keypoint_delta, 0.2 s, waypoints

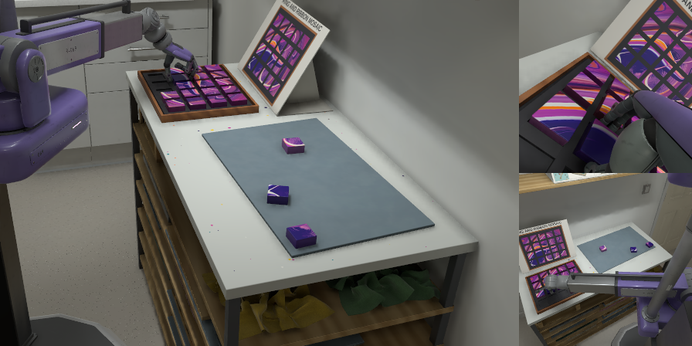R -218 792 1973, 0 100 0, 94 0 34, 48, tips 15 13 122, 24 76 123, 6 76 123, -9 29 64, -18 31 56. Base. Camera 827, 3 50 87, 100 -5 0

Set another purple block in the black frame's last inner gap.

R501501500495500499503501502t500499500i500501500m500502500r500500500l501500501 B500499500
